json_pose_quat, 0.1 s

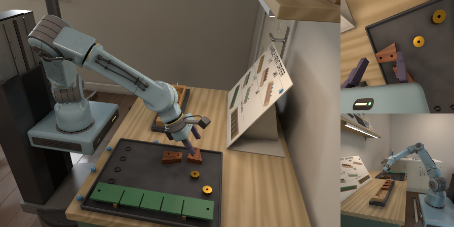R 609 -251 65, 52 -4 -85, -9 -100 -1, 69. Base. Camera 655 -872 575, -16 84 -53, 98 20 2
{"arm": {"position": [0.609, -0.251, 0.065], "rotation": [0.010, 0.961, -0.046, 0.273], "gripper": 0.069}, "base": [0.000, 0.000, 0.000]}

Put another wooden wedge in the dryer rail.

{"arm": {"position": [0.609, -0.251, 0.056], "rotation": [0.010, 0.961, -0.043, 0.272]}}
